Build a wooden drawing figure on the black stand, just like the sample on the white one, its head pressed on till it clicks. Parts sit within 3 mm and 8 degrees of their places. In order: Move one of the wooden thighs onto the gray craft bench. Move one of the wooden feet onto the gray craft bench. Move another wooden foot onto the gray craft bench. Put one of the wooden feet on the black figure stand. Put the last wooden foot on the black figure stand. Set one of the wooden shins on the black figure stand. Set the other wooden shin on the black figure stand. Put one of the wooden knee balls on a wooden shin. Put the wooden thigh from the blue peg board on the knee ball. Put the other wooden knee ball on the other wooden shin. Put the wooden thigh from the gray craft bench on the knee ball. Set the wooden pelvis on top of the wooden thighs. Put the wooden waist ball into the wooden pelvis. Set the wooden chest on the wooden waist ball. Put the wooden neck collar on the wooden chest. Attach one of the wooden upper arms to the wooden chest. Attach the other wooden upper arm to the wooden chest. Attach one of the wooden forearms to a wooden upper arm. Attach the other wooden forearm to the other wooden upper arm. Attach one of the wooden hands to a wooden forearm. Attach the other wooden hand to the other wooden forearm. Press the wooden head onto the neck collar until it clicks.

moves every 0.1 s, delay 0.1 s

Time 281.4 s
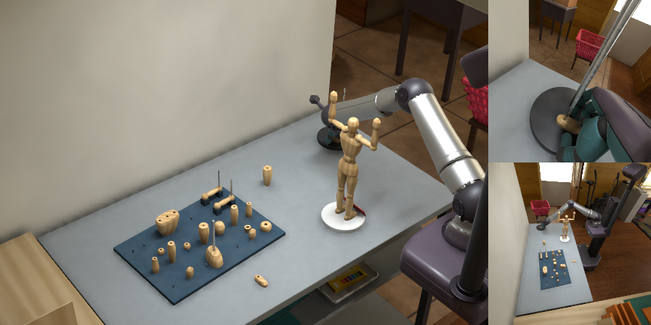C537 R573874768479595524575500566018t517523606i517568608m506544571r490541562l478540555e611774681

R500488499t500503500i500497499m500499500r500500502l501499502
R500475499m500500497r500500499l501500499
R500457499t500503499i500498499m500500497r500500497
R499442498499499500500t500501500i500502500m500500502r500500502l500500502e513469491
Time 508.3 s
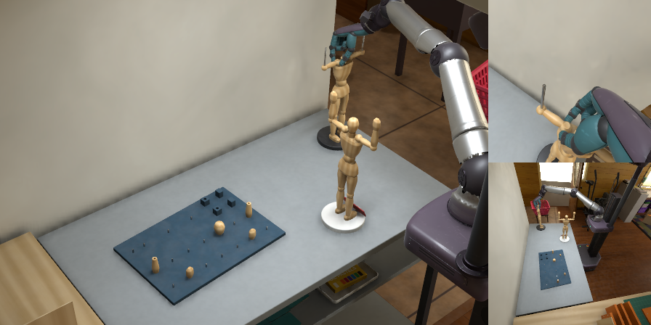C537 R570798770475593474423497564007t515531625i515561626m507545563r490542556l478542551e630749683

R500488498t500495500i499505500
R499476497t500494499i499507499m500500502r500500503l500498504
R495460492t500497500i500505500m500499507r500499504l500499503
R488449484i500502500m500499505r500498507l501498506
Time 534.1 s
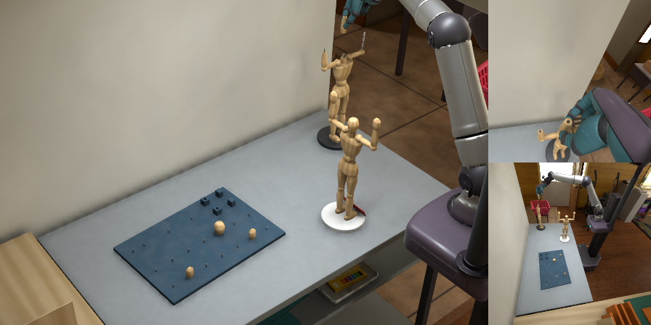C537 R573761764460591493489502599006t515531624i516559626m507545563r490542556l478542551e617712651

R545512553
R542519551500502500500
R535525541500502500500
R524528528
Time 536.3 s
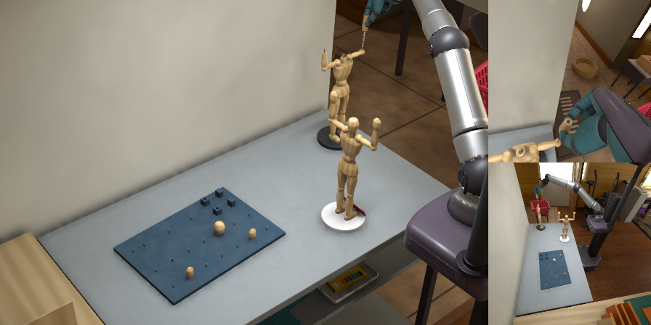C537 R592773787460591494492503600006t515531624i516559626m507545563r490542556l478542551e625734674

R500504498
R500505498
R500505498
R500506499t502511497i501489496r499501500
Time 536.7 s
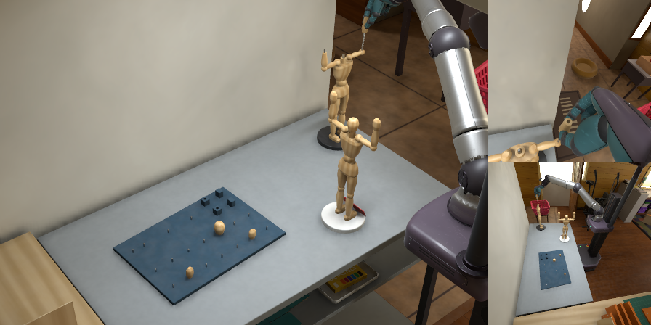C537 R592774787460591495492502600006t515531624i516559626m507545563r490542556l478542551e625733674

hold
R501503499
hold
hold
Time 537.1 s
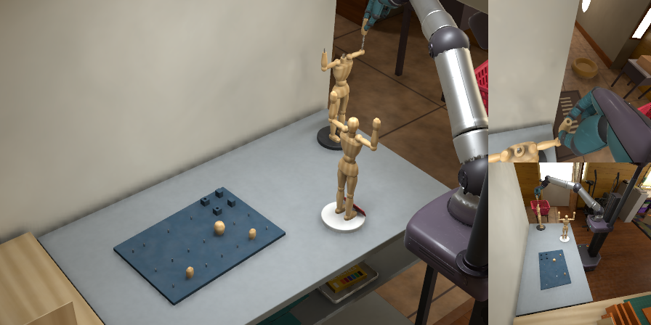C537 R592776787460591495492502600006t516531624i516559626m507545563r489543556l478542551e625733674

hold
R500506498
R500515498
R499526497
R499532497
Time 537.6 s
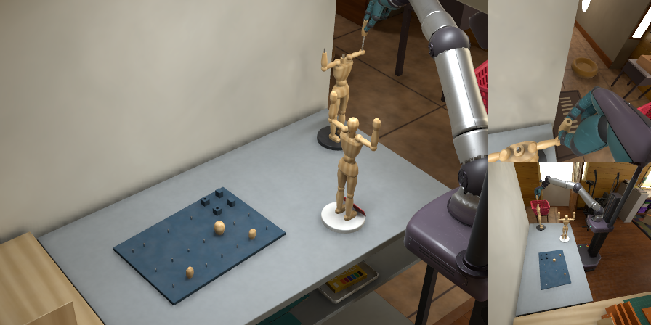C537 R592778787460591495492502600006t516531624i516559626m507545563r489543556l478542551e625733674

R499531497
R500525497
R500515498
hold
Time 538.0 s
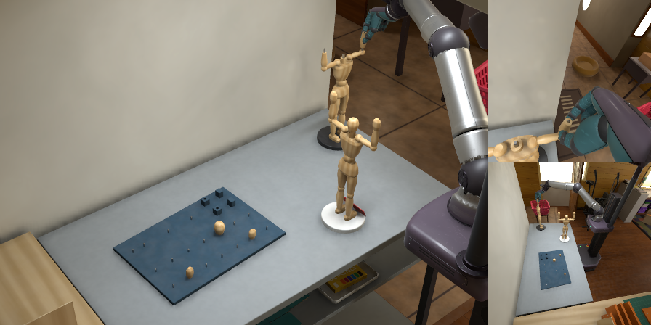C537 R592788787460591495492502600006t516531624i516559626m507545563r489543556l478542551e625733674

hold
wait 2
Rt500506498i501494498
R500498499t499500500i500499500
Rt500498500i500502500
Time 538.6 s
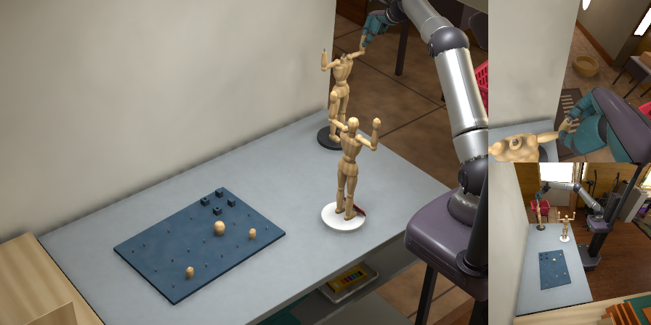C537 R592790787460591495492502600006t516531624i516559626m507545563r489543556l478542551e625733674

R500496498t500496500i499504500
R500488497t500494500i499509500m500500502r500499502l500499501
R498477494500499499500m500498506r500499504l501497503
R490466483500497498500t500499500i500504499m500499504l500499504
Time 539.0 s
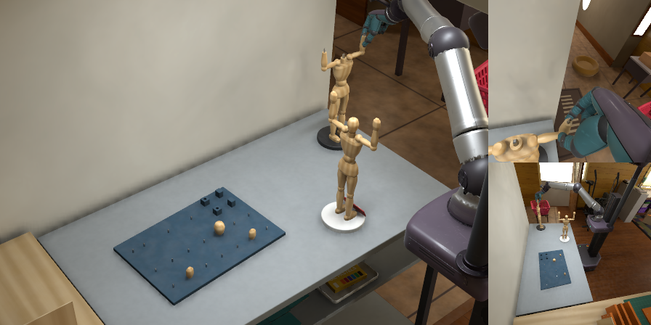C537 R592789787460591495492502600013t516527624i515564626m507545563r489542557l478541551e625733674

R481460470501495496500m500498505r500499506l501499503
R471463455501493493500t499502500m500498504l500501504
R465470446502492492500r500499504
R462480441502491491500m499500502l500500503
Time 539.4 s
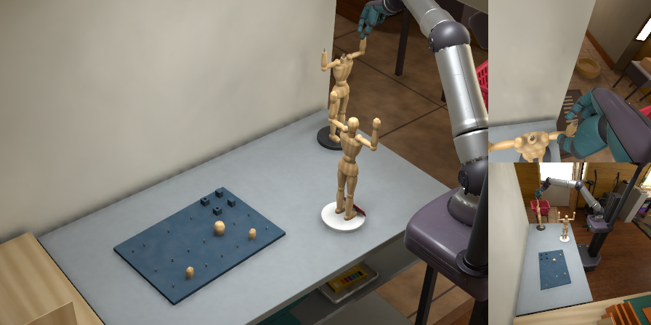C537 R587778779463593494488502599015t515525624i515568625m507542570r490541563l478540556e622725667

R461488439502491491500m499501502r500500502
R460494438502491490500e481471453
R459498437502491490500m500501502e482475454
R459501437502490491500l501500501e484478455
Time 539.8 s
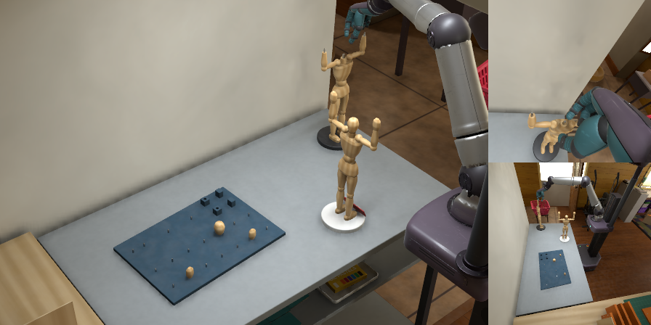C537 R574773760474596493478501598014t515526624i515568625m506542572r490540566l478540559e617712651

R460503437503490491500e488481457
R461506438503490491500m500501501l501499501
R461509438503491491500
R461512439503491491500
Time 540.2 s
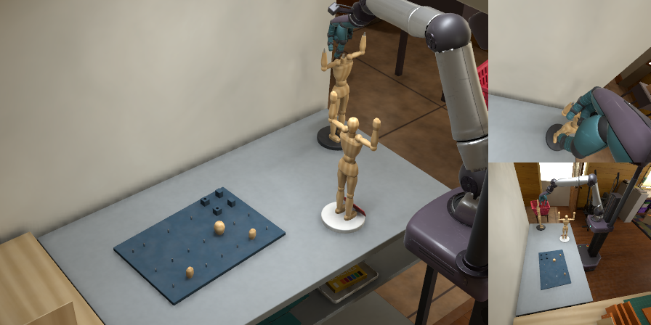C537 R561774739485599494467501595014t515526624i515568625m506543574r490541566l479539560e612705636

R461514439504491492500
R461516439504491492500
R461518439504490492500
R462520440504491492500
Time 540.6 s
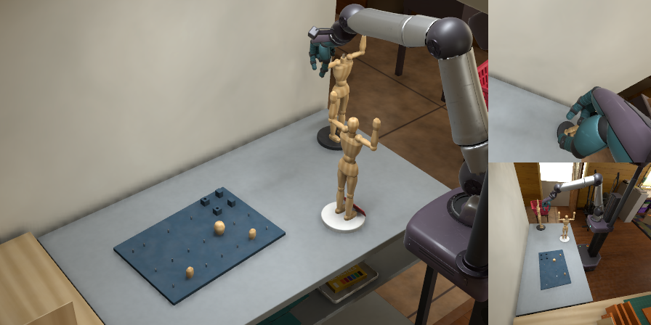C537 R547779719495600497458500591015t515526624i515568625m506544574r490541566l479539560e609702624

R463523440504490492500
R464525441505491492500
R464528442505491492500
R464531443505491493500
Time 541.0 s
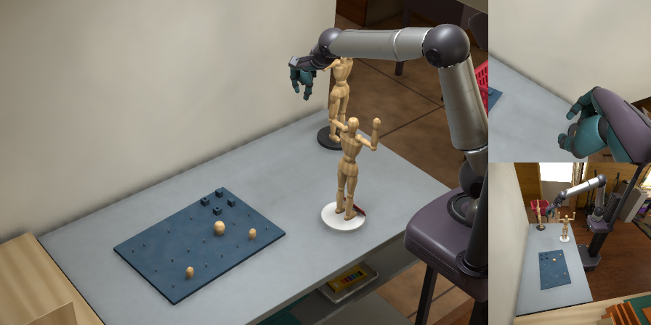C537 R535786700505600502448500586015t515526624i515568625m506544574r490541566l479539560e605702615

R465534445505491493500
R466536446506491493500
R468539447506491493500
R469542449505493495500
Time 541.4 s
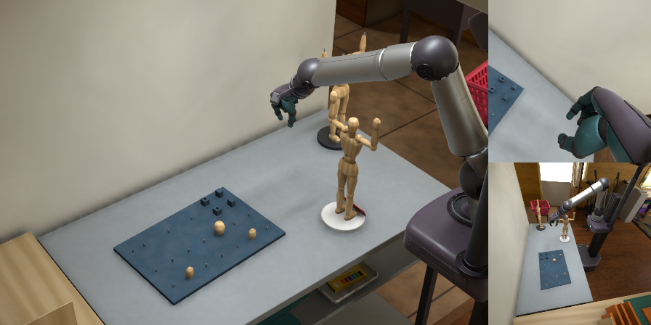C537 R523797682513599509440500580015t515526624i515568625m506544574r490541566l479539560e597705607

R471545451503495497500
R473549455
R474552458
R477556462
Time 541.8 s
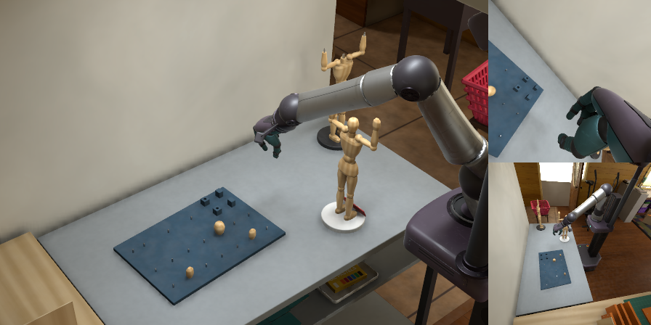C537 R512812665517597515435500576015t515526624i515568625m506544574r490541566l479539560e585712598

R479559466
R483563471
R486565476
R490567482
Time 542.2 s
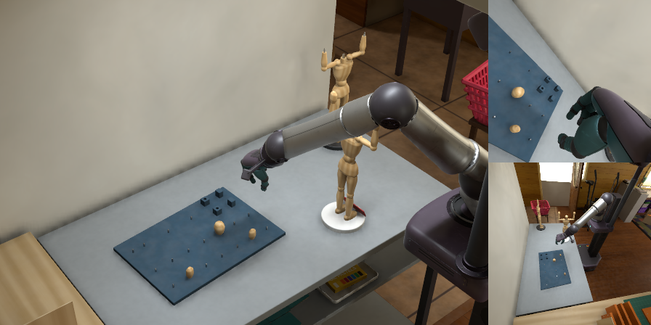C537 R504831654517597515434500575015t515526624i515568625m506544574r490541566l479539560e573724589

R494566487
R497556492
R499543496
R500525498
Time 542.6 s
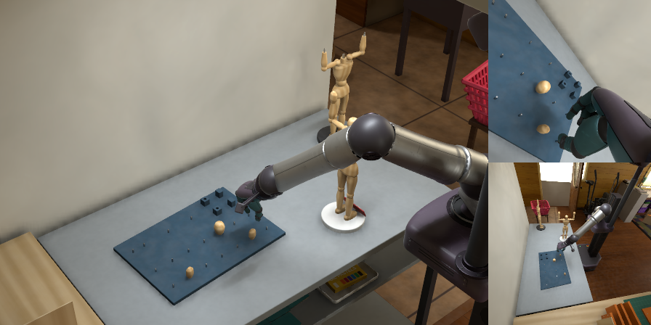C537 R501853649517597515434500576015t515526624i515568625m506544574r490541566l479539560e563740584

hold
hold
hold
hold
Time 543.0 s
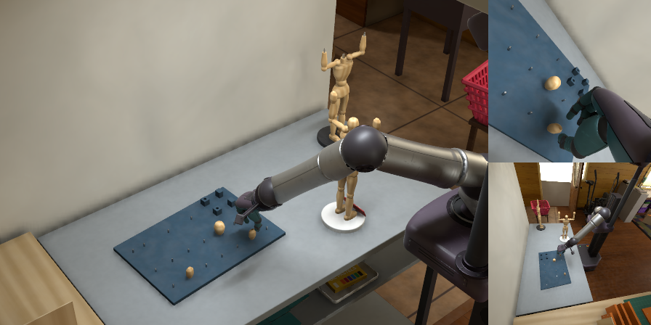C537 R501860648517597515434500575015t515526624i515568625m506544574r490541566l479539560e561745583

hold
R502499501
R503499501
R503499502
R502499501
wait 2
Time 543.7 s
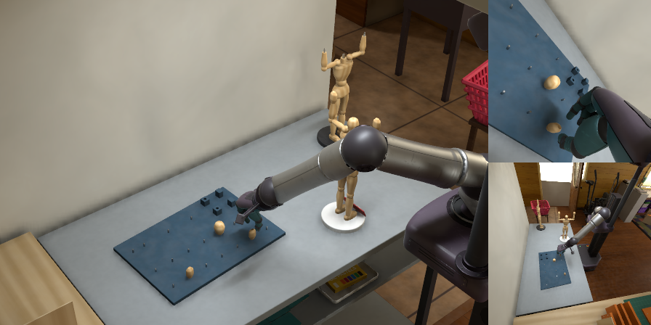C537 R501860649517597515434500575015t515526624i515568625m506544574r490541566l479539560e561745583

R501508500i500501500
R500517500t501504499i501497500m500500499r500500499l500500499
R500524500t500501500i500498500m500500501r501500500
R500523500t500503500i500498500m500500499r500500499
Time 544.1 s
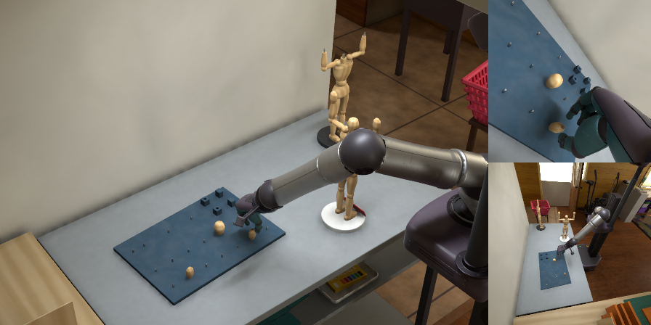C537 R501863649517597515434500576012t515528624i516567625m506544574r490540566l479539559e560747583

R502517500t500499501m500500501r500499500
R502508500500500500500t500503500i500497500m500500499r500500499
R501502499t500498500i499500500m500500501r500500501l500500501
hold
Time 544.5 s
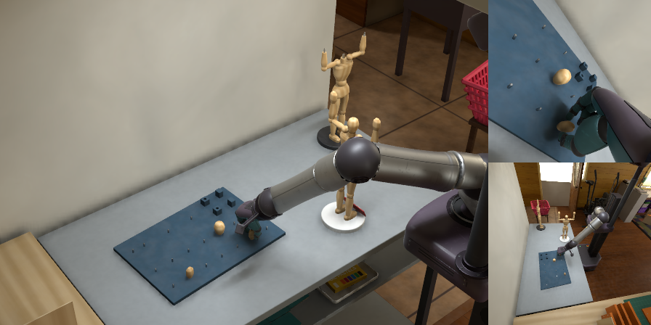C537 R501869649517597515434500576010t515529624i516565625m506543574r490540565l479539559e558753582

hold
hold
Rt500505500i500496500
Rt500505500
Rt500505500
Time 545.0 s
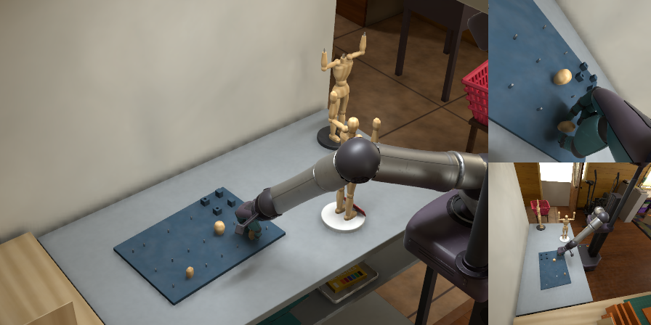C537 R501869649517597515434500576012t515528624i515566625m506543575r490540567l478539560e558753582

Rt500504500i500496500
Rt500504500
Rt500499500i500496500
Rt501504499i501496499m500500499r500500499l501500499
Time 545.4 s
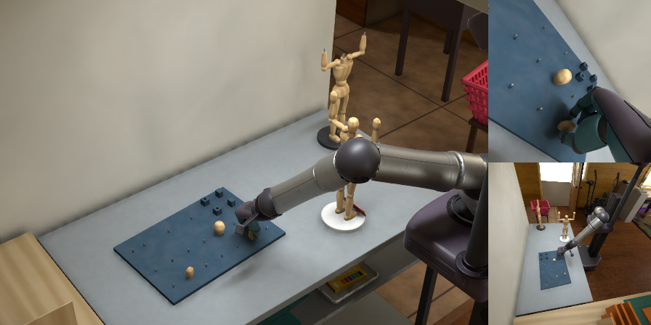C537 R501869649517597515434500576005t515533625i515562625m506543575r490540567l478539560e558753582

Rt501510497i501491497m500500497r500500497l501501498
Rt501516495i502488496l501500497
Rm500500497r500500497l501500497
Rt501515495i502487495m500500497r500500497
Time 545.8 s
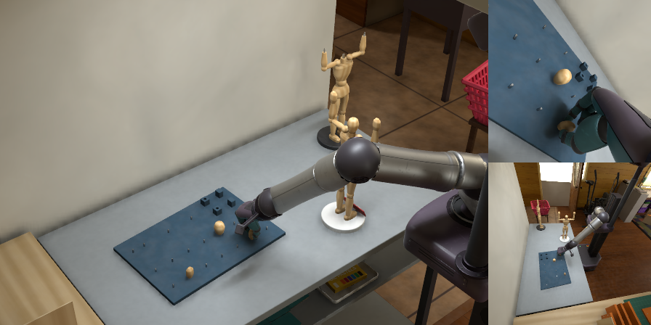C537 R501869649517597515434500576004t515533624i516560625m506544572r490540564l479539558e558753582

Rm500500497r500500497l501500497
R501493500m500500497r500500497
R501482500
R502466501i502487496m500500497r500501497l500500498
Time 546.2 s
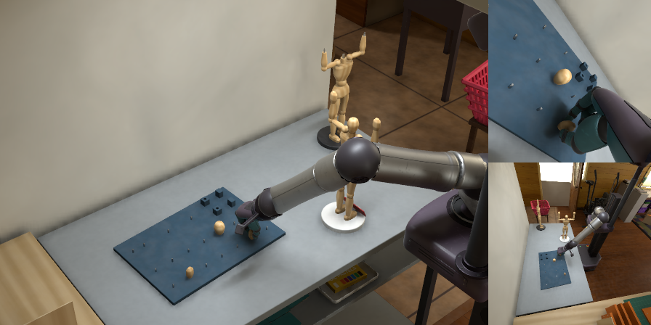C537 R501869649517597515434500576003t515534624i516560625m507544569r490540561l480539554e558753582

R503450503
R506438507m500500497r500501498l500501498
R509431512
R513430517499501500500m500501497r499501498l500501499
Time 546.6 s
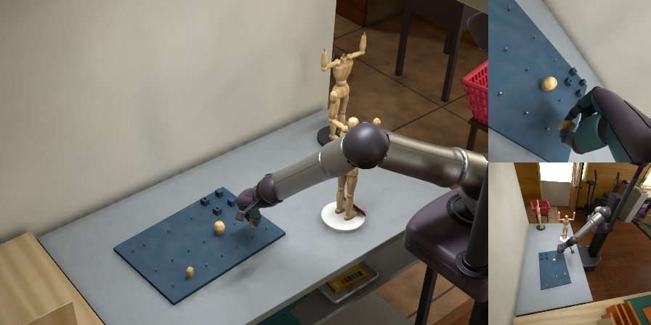C537 R501855649517597515434500575003t515534624i516560625m507544566r490541558l479539552e563741584

R516431523
R519434528
R522437532500501500500r500502499l500501500
R525440536
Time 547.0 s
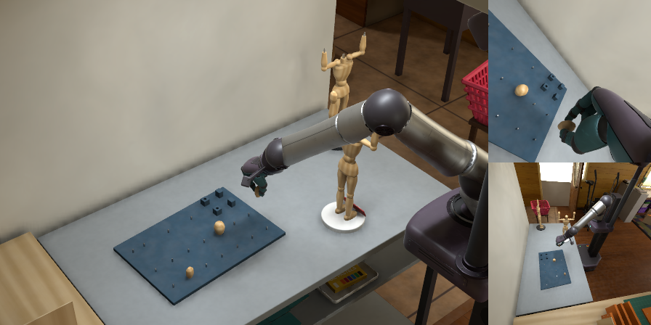C537 R506832656517598514435500576003t515534624i516560625m507545563r490542556l479540551e573724591

R527443540
R529447543500501500500
R531450546
R533453548499501500500
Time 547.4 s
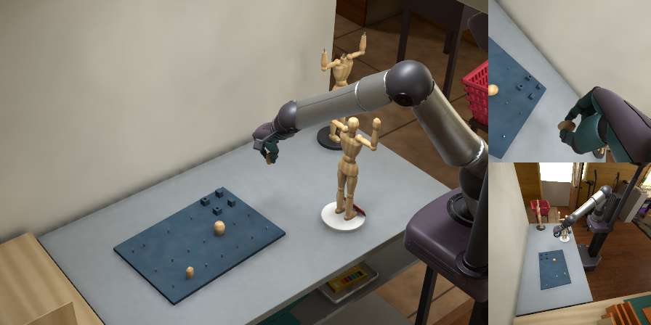C537 R514813669517598514435500576003t515534624i516560625m507545563r490543556l478541551e585712599

R534455550
R535458552
R535460552500501501500
R536463553
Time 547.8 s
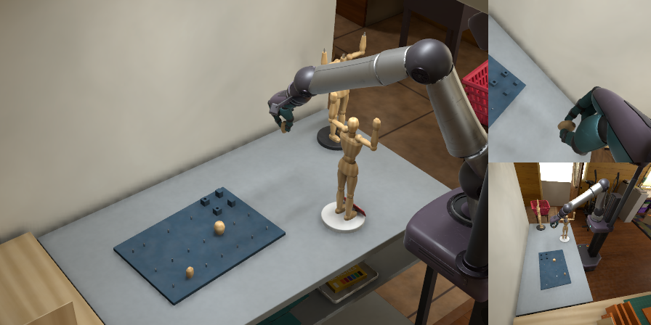C537 R525798685517598513436501577003t515534624i515560625m507545563r490543556l478541551e596705609

R537465555
R538467556
R538469557
R539471557500501501500t502513496
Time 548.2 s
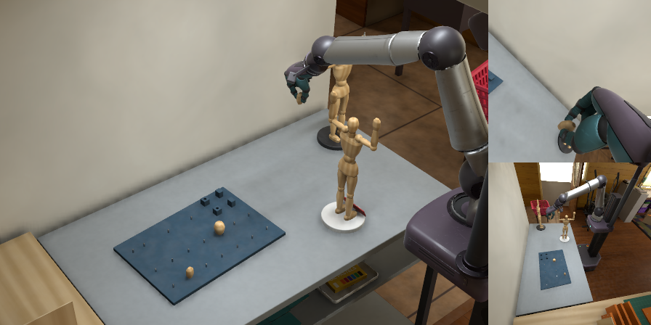C537 R537787703516598513437500577003t515534624i515561625m507545563r490543556l478541551e604702617

R539473558
R539476559
R539478559
R540479560
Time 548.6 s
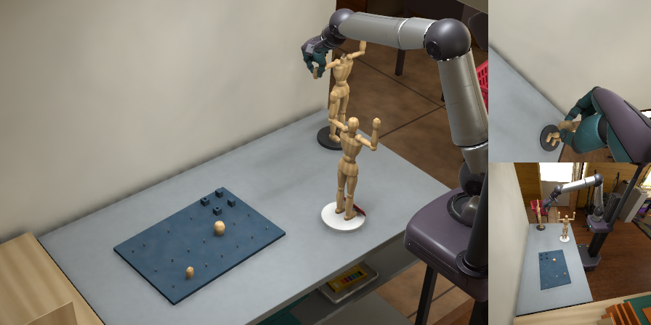C537 R549778722516598512437500578004t515534624i516560625m507545563r490543556l478541551e609702626

R541481560499501501500
R541483560
R541485560
R541487560
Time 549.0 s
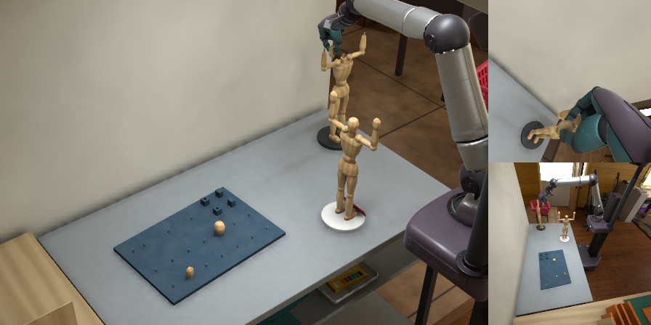C537 R562771742515598511438501578004t515534624i516560625m507545563r490543556l478541551e612706638

R541489561
R541492561
R541496561500501501500
R540501559
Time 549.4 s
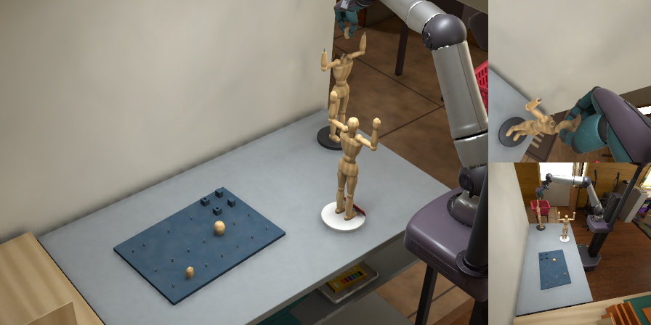C537 R575767763515598511438501578004t515534624i516560625m507545563r490543556l478541551e615714653

R538507556
R533513548
R524519534
R514520519
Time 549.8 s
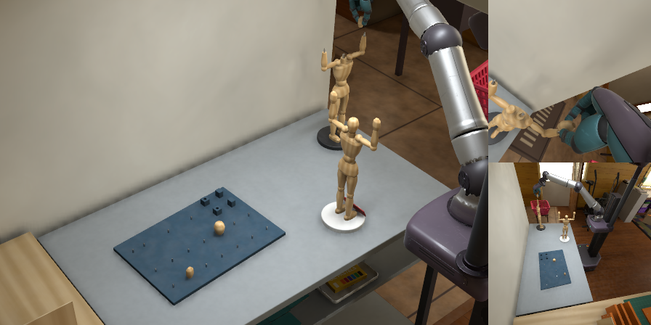C537 R588769782515598510439501579004t515534624i516560625m507545563r490543556l478541551e619731671

R506514507
hold
hold
hold
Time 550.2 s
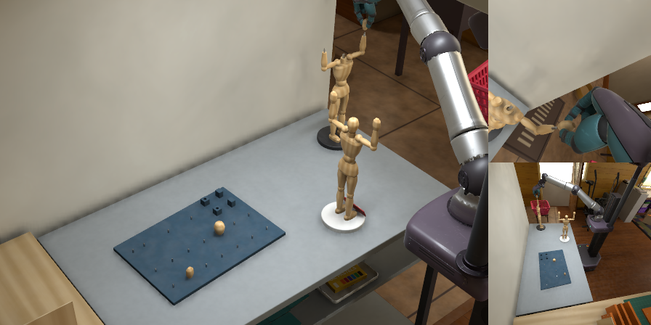C537 R591775787514598510439501579004t515534624i516560625m507545563r490543556l478541551e621738676

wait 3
R500499498
R500499497
hold
hold
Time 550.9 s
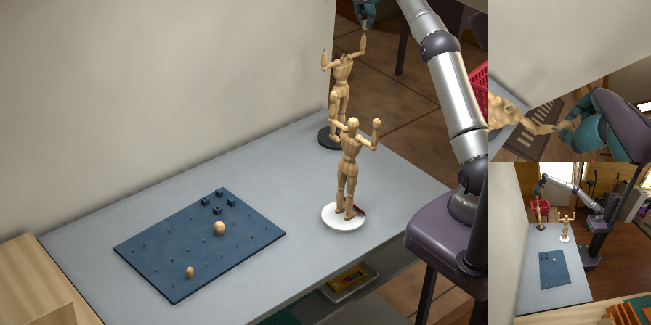C537 R591775787514598511439500579004t515534624i516560625m507545563r490543556l478541551e621737676

hold
R500499499
R500500498501499500500
R501501498502498500500
R501503497
R501504498
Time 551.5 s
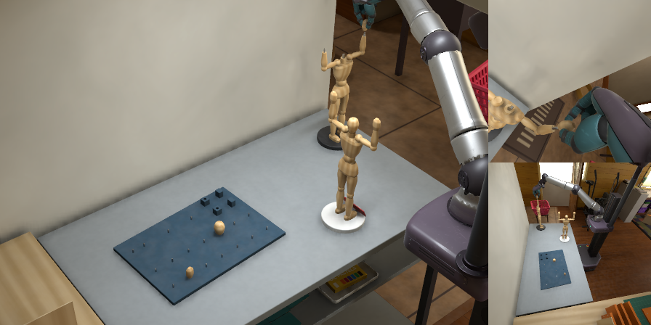C537 R591775787514598512438500578004t515534624i516560625m507545563r490543556l478541551e621736675

R501506498
R500506499
R500506498
R500506498
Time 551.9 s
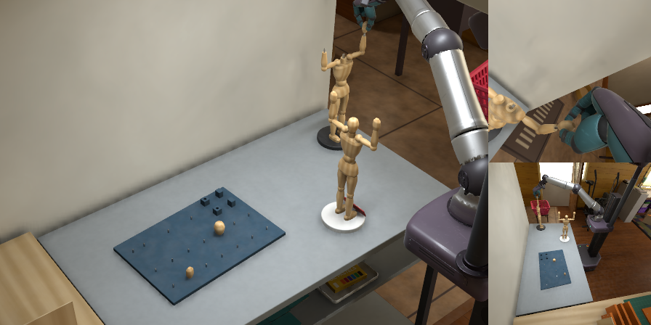C537 R591777786514598512437499578004t515534624i516560625m507545563r490543556l478541551e621734674

R500506498
R500506498
R500504499
hold
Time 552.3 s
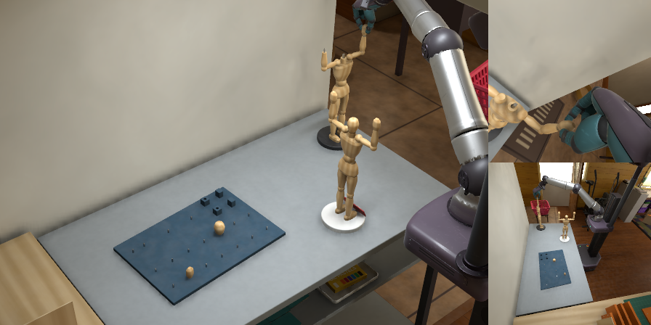C537 R591779786514598512437499578004t515534624i516560625m507545563r490543556l478541551e621734674

hold
hold
Rt501511497i502488496
Rt500505499i501495499
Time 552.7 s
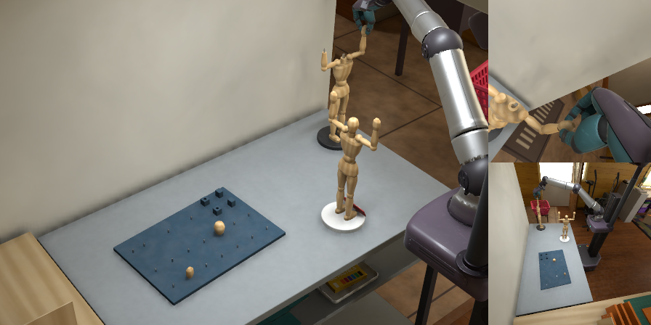C537 R591780786514598513437499578004t515534624i516560625m507545563r490543556l478541551e621734674

R501498498t500499500i500501500
R501496498t500497500i499503500
R500488497t500496500i499504500
R497480495500500501500t500496500i500504500
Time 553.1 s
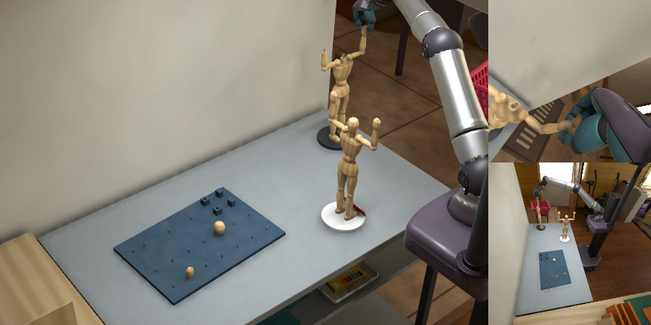C537 R591779786514598512437499578007t515531624i515563625m507545563r490543556l478541551e621734673

R489475483t500497500m500499503r500498502l500499502
R478475469t500498500m500500504r500499504l500499503
R468483455499500501500m500498505r500497504l501497504
R462492446t500499500m500499506r500499506l501499505
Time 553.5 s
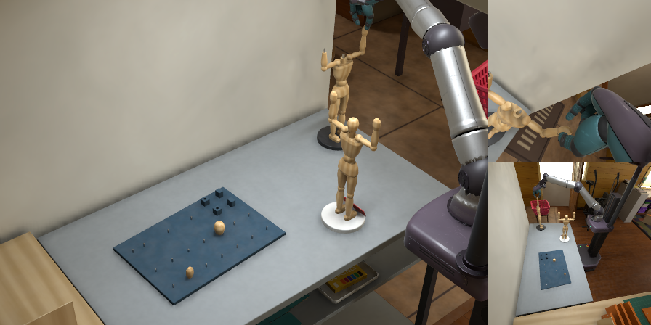C537 R587772781513598512437499578012t515528624i515566626m507544566r490542559l478540554e620729670

R459503443499499501500m499500504r500500504
R458509442499499501500m499501504r500500504l500501503
R459513442m500500502l500500502
R459514442498500501500m500500502r500500502e484478461
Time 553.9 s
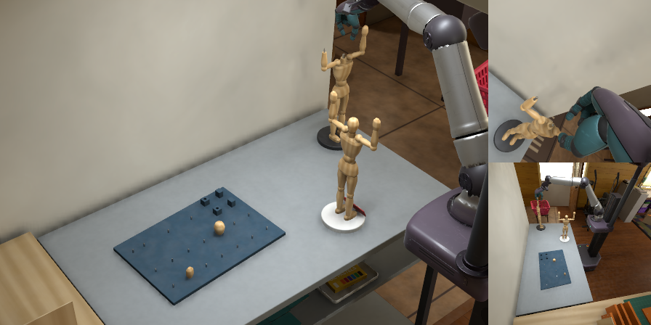C537 R573773762512599512437499578013t515527624i515567626m506544571r490541564l479539558e616715655

R460516443498500501500m500500502r500500501e485482463
R459517443m500500502e485486466
R460519444499499502500e487488468
R460520444499499502500e487491470
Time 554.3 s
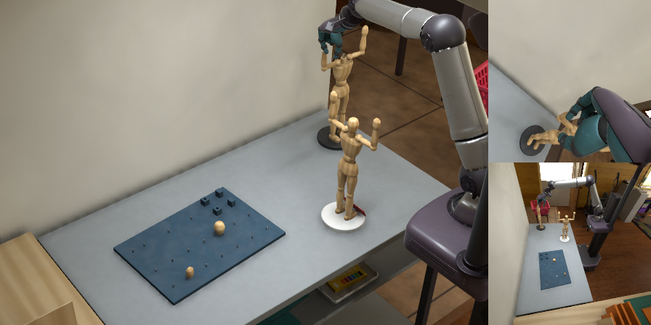C537 R559779744511599510437499578013t515527624i515567626m506543574r490540566l479539559e611709642

R461521445
R460522444498500501500
R460522445498500501500
R460523445
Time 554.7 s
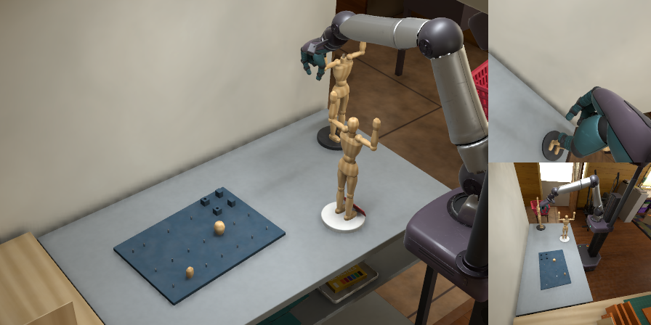C537 R545786725509599509436499577013t515527624i515567626m506543574r490540566l479539559e607706632

R461524445499499501500
R461524445499499501500
R461525445499499502500
R462525446
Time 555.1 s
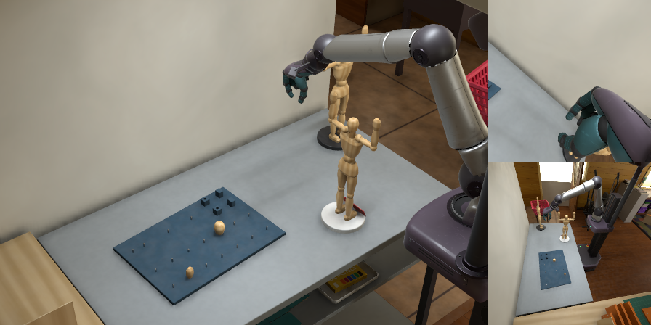C537 R531794707508599508436499577013t515527624i515567626m506543574r490540566l479539559e601705624

R462526446498500502500
R462526446
R462527446
R462527447499499501500
